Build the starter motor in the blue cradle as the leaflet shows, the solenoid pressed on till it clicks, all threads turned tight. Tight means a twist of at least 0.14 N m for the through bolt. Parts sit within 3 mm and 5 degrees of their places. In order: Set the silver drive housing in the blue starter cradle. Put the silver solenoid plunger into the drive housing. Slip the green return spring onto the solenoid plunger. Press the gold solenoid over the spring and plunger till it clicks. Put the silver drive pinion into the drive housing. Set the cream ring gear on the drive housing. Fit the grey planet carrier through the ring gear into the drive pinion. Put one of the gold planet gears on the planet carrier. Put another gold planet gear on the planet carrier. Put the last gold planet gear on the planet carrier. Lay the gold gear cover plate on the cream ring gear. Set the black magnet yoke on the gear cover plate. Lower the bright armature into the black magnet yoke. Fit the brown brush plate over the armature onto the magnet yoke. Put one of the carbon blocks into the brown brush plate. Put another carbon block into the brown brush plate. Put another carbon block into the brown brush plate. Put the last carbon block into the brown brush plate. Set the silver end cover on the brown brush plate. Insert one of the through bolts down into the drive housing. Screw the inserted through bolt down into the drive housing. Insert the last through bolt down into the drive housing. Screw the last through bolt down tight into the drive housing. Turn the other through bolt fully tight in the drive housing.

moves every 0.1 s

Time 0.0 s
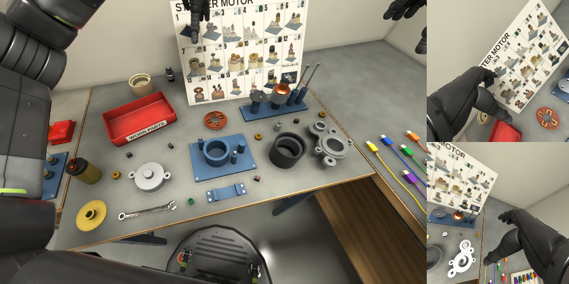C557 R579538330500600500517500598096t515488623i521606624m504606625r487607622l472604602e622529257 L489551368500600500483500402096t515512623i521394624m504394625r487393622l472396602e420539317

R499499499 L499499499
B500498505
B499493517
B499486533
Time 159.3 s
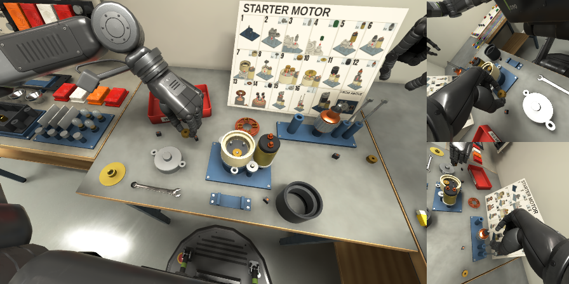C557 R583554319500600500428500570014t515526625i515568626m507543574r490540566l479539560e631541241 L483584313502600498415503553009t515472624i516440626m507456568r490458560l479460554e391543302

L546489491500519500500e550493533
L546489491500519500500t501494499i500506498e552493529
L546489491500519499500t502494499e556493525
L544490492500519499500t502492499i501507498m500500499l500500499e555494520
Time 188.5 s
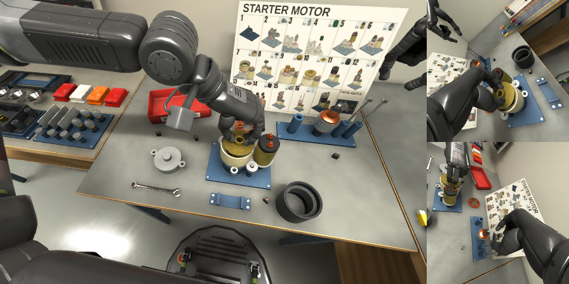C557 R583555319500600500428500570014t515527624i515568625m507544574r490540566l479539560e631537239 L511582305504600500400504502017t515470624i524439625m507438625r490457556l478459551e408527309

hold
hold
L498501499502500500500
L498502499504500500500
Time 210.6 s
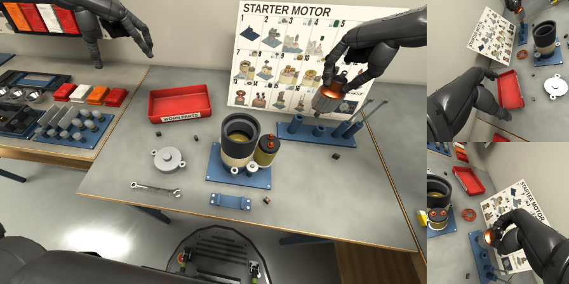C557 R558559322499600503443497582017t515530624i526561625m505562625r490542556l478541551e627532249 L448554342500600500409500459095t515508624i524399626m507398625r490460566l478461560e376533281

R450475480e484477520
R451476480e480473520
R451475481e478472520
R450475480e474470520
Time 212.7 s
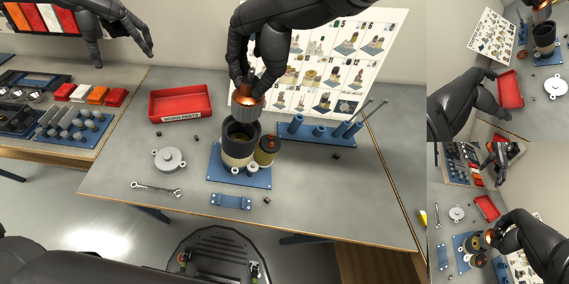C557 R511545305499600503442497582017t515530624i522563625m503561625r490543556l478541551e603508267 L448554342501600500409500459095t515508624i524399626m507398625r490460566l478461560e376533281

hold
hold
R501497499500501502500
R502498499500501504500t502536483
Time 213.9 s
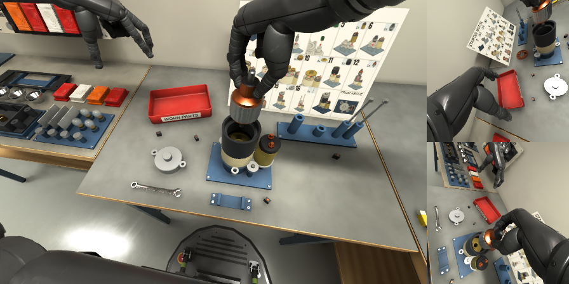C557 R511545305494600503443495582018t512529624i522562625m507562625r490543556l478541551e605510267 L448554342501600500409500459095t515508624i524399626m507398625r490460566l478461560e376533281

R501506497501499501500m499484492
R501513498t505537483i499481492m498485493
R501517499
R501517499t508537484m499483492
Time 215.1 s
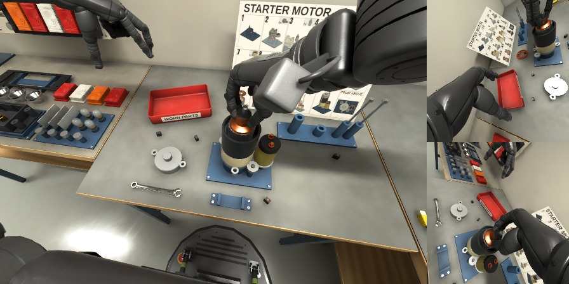C557 R511563305494600503443493582018t512529624i524561625m507562625r490543556l478541551e607516270 L448554342501600500409500459095t515508624i524399626m507398625r490460566l478461560e376533281

R501510498
R501509498
R500507498
R500504498
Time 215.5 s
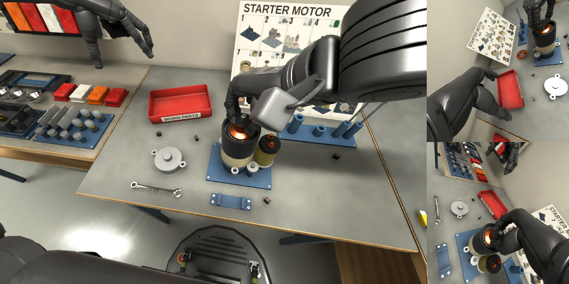C557 R511568305494600503443494582018t515528624i524562625m507561625r490543556l478541551e607518271 L448554342501600500409500459095t515508624i524399626m507398625r490460566l478461560e376533281

hold
R501498498
hold
hold
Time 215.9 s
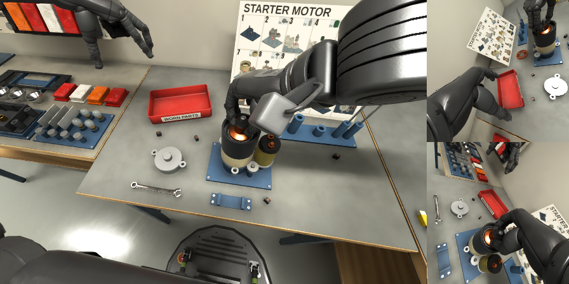C557 R511569305494600504443493582018t516528624i524562625m507561625r490543556l478541551e607518271 L448554342501600500409500459095t515508624i524399626m507398625r490460566l478461560e376533281

R501499498t503521493i498489496m499492496
Rt499500500i500499500m500499500
Rt500499500i500501500m500501500
R501499499t500498500i500501500m500502500
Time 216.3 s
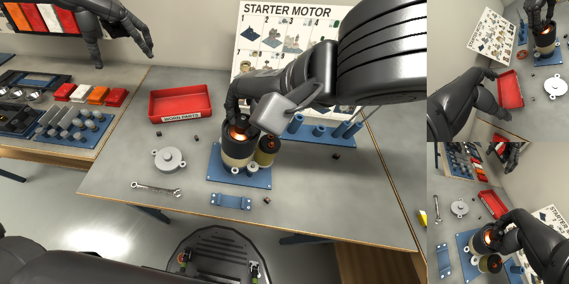C557 R511569305494600504443493582022t515526625i524564626m507563625r490543556l478541551e608518271 L448554342501600500409500459095t515508624i524399626m507398625r490460566l478461560e376533281

Rt500499500i500502500m500502500
Rt500498500i500502500m500502500
Rt500494500i500509500m500508500r500500503l500500502
Rt500495500i500508500m500510500r500499503l500499503
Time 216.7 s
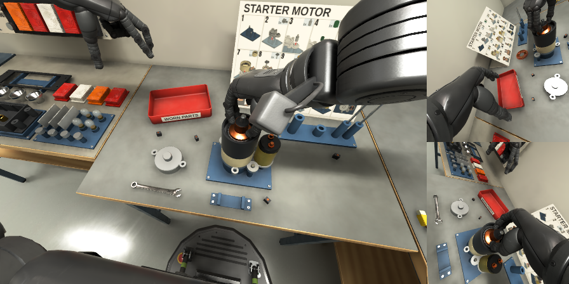C557 R511569305494600503443493582032t515522624i524569626m507569625r490542557l478541552e608519271 L448554342501600500409500459095t515508624i524399626m507398625r490460566l478461560e376533282

Rt500497500i500505500m499508500r500498507l501498506
Rm499502500r500499504l500499504
R501496499
R501490499r500500502l500500502
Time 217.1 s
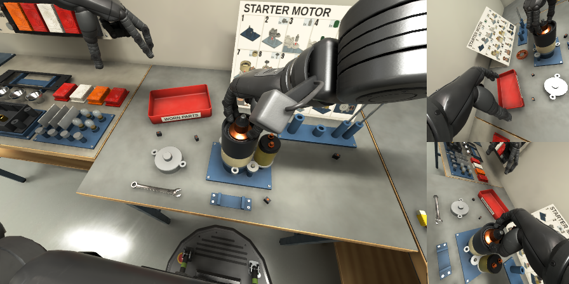C557 R511568305494600503442494582037t515521624i524572626m506573625r490541562l478540556e608518271 L448554342501600500409500459095t515508624i524399626m507398625r490460566l478461560e376533282

R500482498
R500476498r500500502
R501475499r500500502l500500502e498488493
R501480499
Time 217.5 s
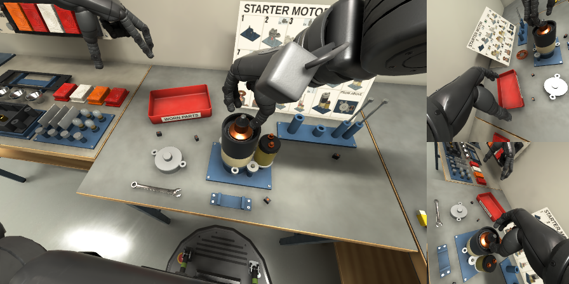C557 R511559305494600503443494582037t515521624i524572626m506573625r490541564l478539559e607515269 L448554342501600500409500459095t515508624i524399626m507398625r490460566l478461560e376533282

R501486499r500500502l501500501
Rr500499501
hold
hold
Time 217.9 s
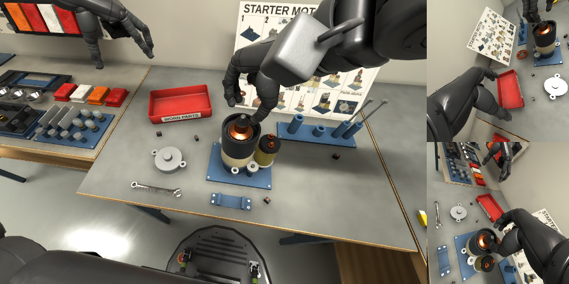C557 R511557305494600503443494582037t515521624i524572626m506573625r490540566l479540559e607514269 L448555342501600500409500459095t515508624i524399626m507398625r490460566l478461560e376533282

R505503509500496500500t500495500i500506500m500505500
R509508520500492499500t500489500i500511500m500511500
R514515532499488498500t500484500i500516500m500516500
R517520538500484498500t500482500i500518500m500517500
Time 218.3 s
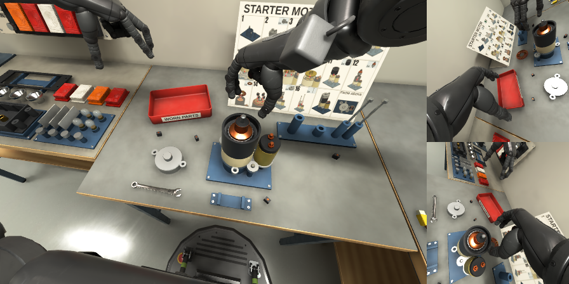C557 R515562315495600502432496574062t515509625i524585626m506586625r490540566l479540559e609520271 L448554342501600500409500459095t515508624i524399626m507398625r490460566l478461560e376533282

R517526539500482498500t500482500i500518500m500518500
R516530536500481498500t500487500i500513500m500513500e503530512
R514534531500482498500
R512538528501483498500
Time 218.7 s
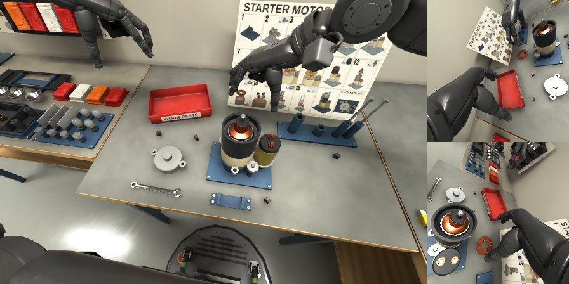C557 R521575329498600500416498554093t515493625i524601626m506601626r490540566l479540559e610532276 L448554342501600500409500459095t515508624i524399626m507398625r490460566l478461560e376533281

R510544523501486498500t500499500
R509549518501489499500e496529510
R506550512500491499500
R504546507500492499500
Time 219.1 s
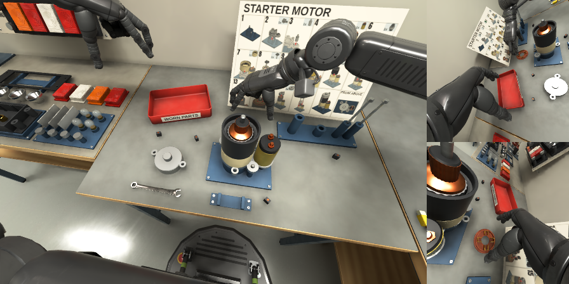C557 R524595336500600499408500540094t515492624i524601626m506601625r490540566l479540559e608545280 L448554342501600500409501459095t515508624i524399626m507398625r490460566l478461560e376533281

R502537502501494499500
R501524500501496500500
R501511499
hold
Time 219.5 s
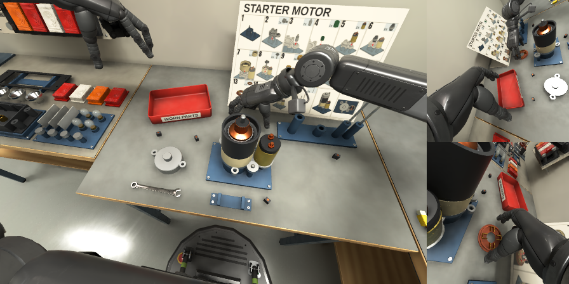C557 R524604337500600500406500535094t515492624i524601626m506601625r490540566l479540559e608552281 L448554342501600500409500459095t515508624i524399626m507398625r490460566l478461560e376533281

hold
hold
R500504500
R499510502
R499515501500500499500
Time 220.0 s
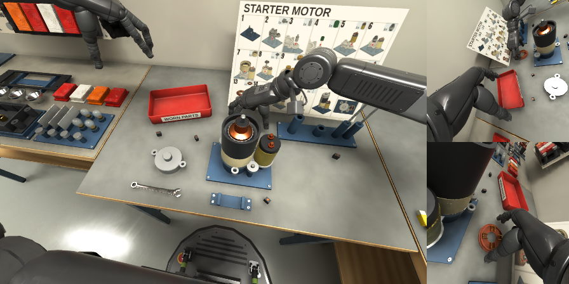C557 R524606337500600500406500535094t515492624i524601626m506601625r490540566l479540559e607553282 L448554342501600500409500459095t515508624i524399626m507398625r490460566l478461560e376533281

R500514500e498503502
R501512499
R501508499
hold
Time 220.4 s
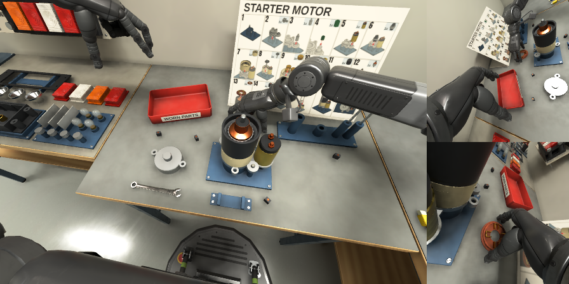C557 R524611337501600500406501535094t515492624i524601626m506601625r490540566l479540559e607555282 L448554342501600500409500459095t515508624i524399626m507398625r490460566l478461560e376533281

hold
hold
Rt500502500m500497500
R501499498t500505500i500498500m500495500
hold
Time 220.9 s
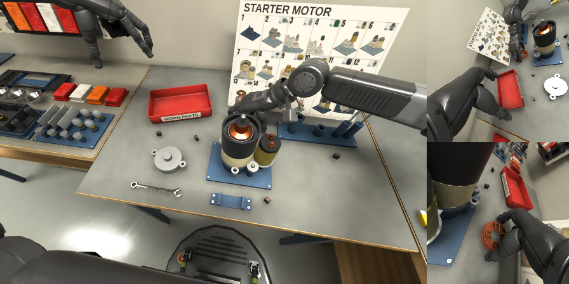C557 R524611337500600500406500535089t515496625i524600626m506599625r490540566l479540559e607555282 L448554342501600500409500459095t515508624i524399626m507398625r490460566l478461560e376533281

Rt500504500i500498499m500494500
Rt500504500i500497499m500495500
R500499499t500505500m500495500
Ri500495500m500495500
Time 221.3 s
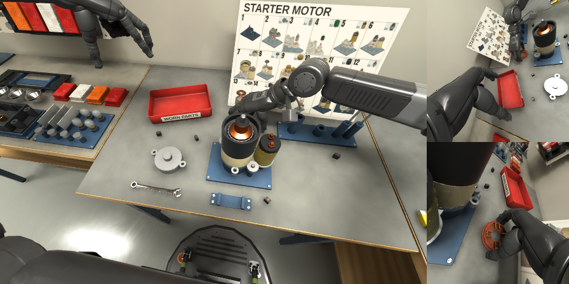C557 R524611337501600500406501535079t515501624i524596625m506594625r490540566l479540559e607555282 L448554342501600500409500459095t515508624i524399626m507398625r490460566l478461560e376533281

Rt500504500i500494500m500495500
Rt500499500i500494500m500499500
R501493499i500495500
R501482499500501500500t500504500i500499500m500498500
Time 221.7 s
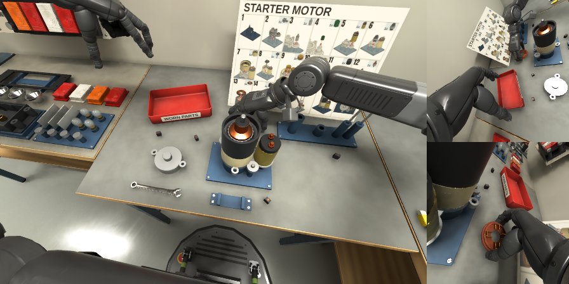C557 R524610337501600500406501535077t515499624i524591625m506592625r490540566l479540559e607554282 L448554342501600500409500459095t515508624i524399626m507398625r490460566l478461560e376533281

R501466499t500511500i500498500m500496500r500501498l500500498
R500453499500502500500t501512500m500496500r500500497e500477499
R500446499500502500500i499494500m500496500l500500497e500473498
R500442499500502500500i499491501m500495500r500500497e498471498
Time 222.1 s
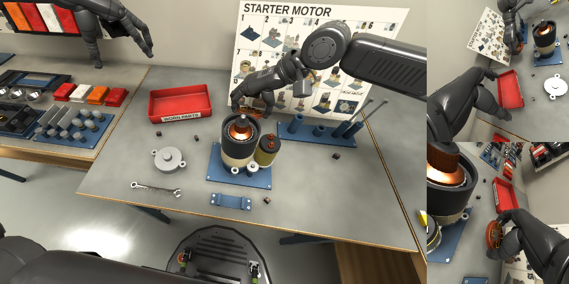C557 R524591337501600500407501538072t515504624i524593625m506590625r490540563l479540557e607546282 L448554342501600500409501459095t515508624i524399626m507398625r490460566l478461560e376533281

R500442495500502500500r500500497l501501498e498472497
R497443489500502500500m500497500r500500497l501501498e499472495
R494449480500503500500t500510501r500500497l500501498e499473494
R490454470500504500500e502473490
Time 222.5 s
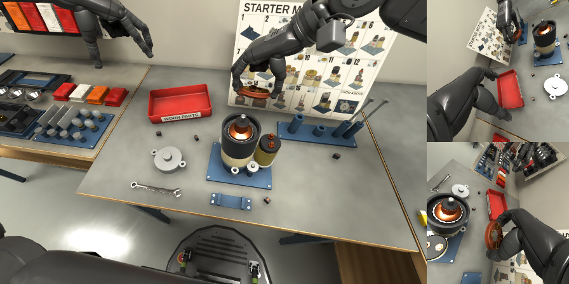C557 R522569332501600500409501541072t515503624i524591625m506588625r490540560l479541554e607534279 L448554342501600500409500459095t515508624i524399626m507398625r490460566l478461560e376533281

R487462460500505500500r500501498l500500498e501474489
R484470453500506500500e501475488
R483477451500506500500e500476488
R483481453499505500500t501510500i499493500r499501499l500501499e499477489
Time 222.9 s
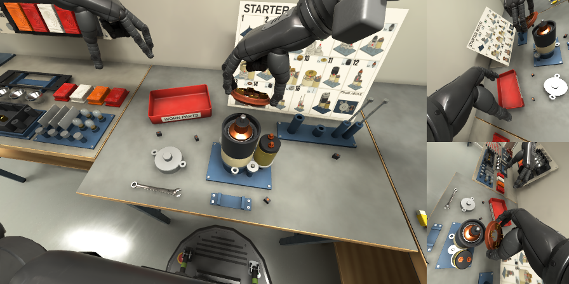C557 R515558314501600501413501549072t515503625i524591625m506588625r491541558l479541553e608524275 L448554342501600500409500459095t515508624i524399626m507398625r490460566l478461560e376533282

R487488462499504500500e499482491
R491499474
R496505487500501500500r500501499
R500503495
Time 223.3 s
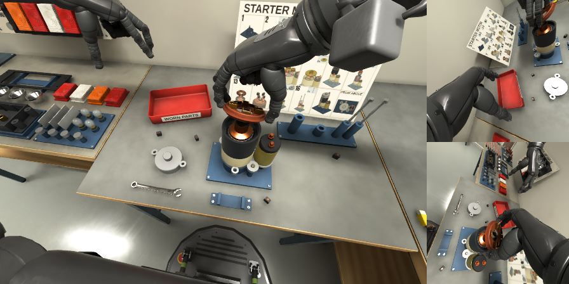C557 R511557305502600500414501551072t515503624i524592625m506588625r490542557l478542552e607519272 L448554342501600500409500459095t515508624i524399626m507398625r490460566l478461560e376533282

R501500498
hold
hold
R500500499500502500500
R499500499500503500500
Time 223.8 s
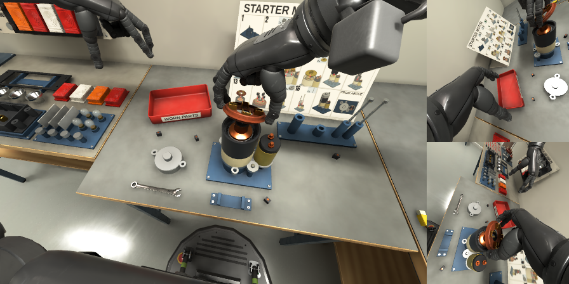C557 R511558304501600500415501552072t515503624i524592625m506588625r490542557l478542552e607519272 L448554342501600500409500459095t515508624i524399626m507398625r490460566l478461560e376533282

R499500499500503500500
R499500499500502500500
hold
hold
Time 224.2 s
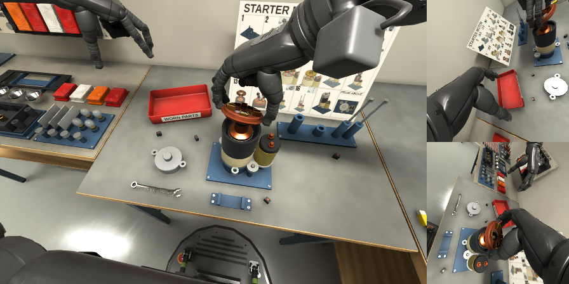C557 R511558304502600500416501555072t515503624i524592625m506588625r490542557l478542552e606518272 L448554342501600500409500459095t515508624i524399626m507398625r490460566l478461560e376533282

hold
R502502499501502500500
R502506500
R502508499
R502508499500501500500
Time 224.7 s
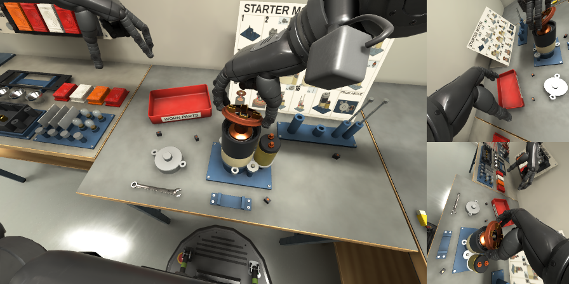C557 R511560305502600501417501556072t515503624i524592625m506588625r490542557l478542552e607519272 L448554342501600500409500459095t515508624i524399626m507398625r490460566l478461560e376533282

R501510499
R501514499
R501517499
R501517498
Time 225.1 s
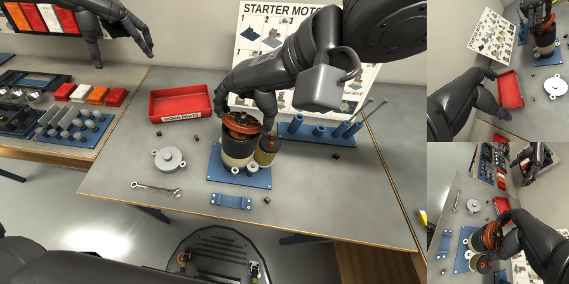C557 R511565305502600500418501557072t515503624i524592625m506588625r490542557l478542552e607521273 L448554342501600500409500459095t515508624i524399626m507398625r490460566l478461560e376533282

R501513499e500502501
R500509499
R501508498i500497500m501497500
hold
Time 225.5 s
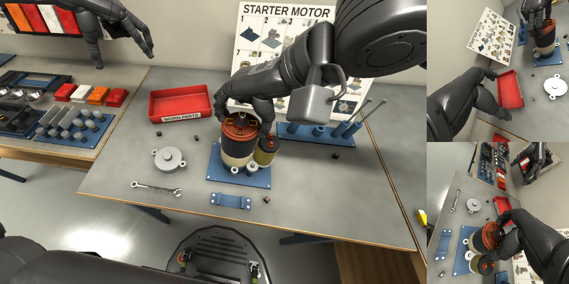C557 R511568305500600502418499557071t514503624i523588625m506588624r490542557l478542552e608522273 L448554342501600500409501459095t515508624i524399626m507398625r490460566l478461560e376533282

hold
hold
hold
R500501498
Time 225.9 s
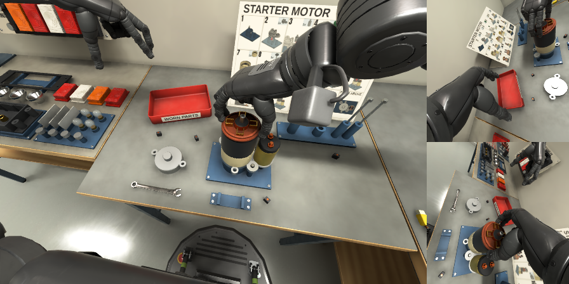C557 R511569305500600502418499557071t514503624i524589625m506588624r490542557l478542552e608522273 L448554342501600500409500459095t515508624i524399626m507398625r490460566l478461560e376533282

R500494498
R500488499t503511501i500497501m500497501
R500483499
R500481498t502510500i500496500m500496500
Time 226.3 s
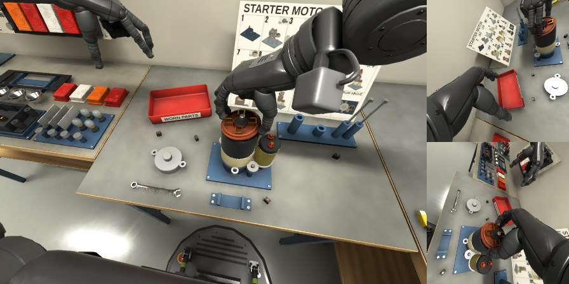C557 R511565305502600500418501557064t516507625i524587626m506586625r490542557l478542552e607520273 L448554342501600500409500459095t515508624i524399626m507398625r490460566l478461560e376533282

R500481499t500508500
R500484499t499507499i500496500m500497500
R500486499t499507499i500495500m500496500
R501491499t500506499i500495500m500495500
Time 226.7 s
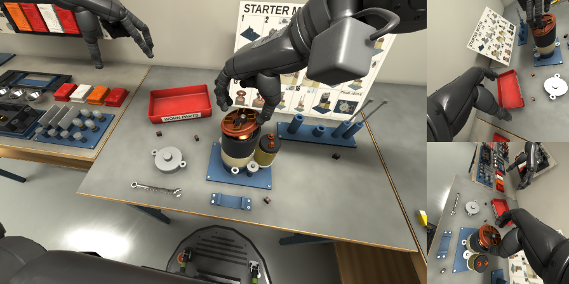C557 R511558305502600501418501557051t515516624i524582625m506582625r490542557l478542552e607518272 L448554342501600500409501459095t515508624i524399626m507398625r490460566l478461560e376533282

Rt500505500i500495500m500495500
Rt500500501m500498500r500498509l501497508
Rt499502500i500495500m500496500
Rt499503500i500495500m500496500
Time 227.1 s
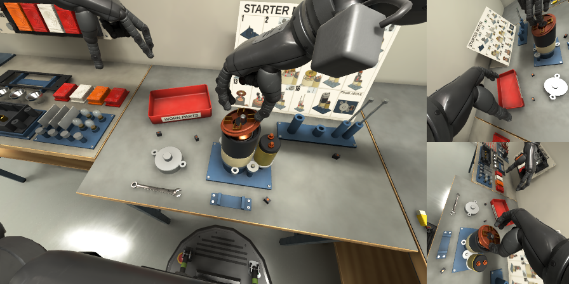C557 R511558305502600501418501557043t515519624i524577625m506578625r490540563l479539558e607518272 L448554342501600500409500459095t515508624i524399626m507398625r490460566l478461560e376533282

Ri500495500m500496500l500500502
Rt500503500i500495500m500496500r500500501
Rt500503500i500495500m500496500
Rt500503500i500495500m500496500
